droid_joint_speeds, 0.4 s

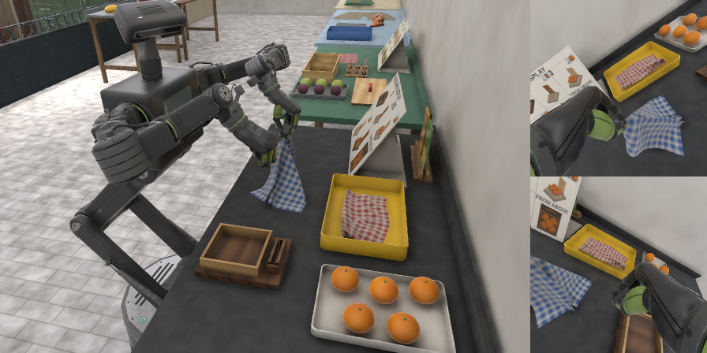R joints 109 50 -89 129 -106 78 -95, 421 -114 192, 0 18 -98, 100 2 0, 0, tips 14 40 124, 18 52 125, 6 44 68, -10 41 61, -21 40 55. L joints 102 45 -82 130 71 -87 91, 414 96 185, -1 -17 -99, -100 -3 1, 0, tips 16 -37 123, 17 -50 123, 7 -45 63, -10 -43 56, -22 -42 51. Torso joints 327. Base. Camera 753 -1001 711, -30 81 -51, 94 34 -2

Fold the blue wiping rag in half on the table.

[-0.16, -0.14, -0.06, 0.06, -0.23, -0.10, 0.17, 0.74, 0.000, -0.073, 0.007, -0.005, 0.075, 0.006, 0.000, 0.000, 0.013, 0.000, -0.003, 0.005, -0.001, 0.000, 0.007, -0.08, 0.23, -0.01, 0.16, -0.07, 0.06, -0.06, 1.00, 0.000, 0.000, 0.000, 0.000, 0.000, 0.000, 0.000, 0.000, 0.000, 0.000, 0.000, 0.000, 0.000, 0.000, 0.000, 0.000, 0.000, 0.000, 0.000]
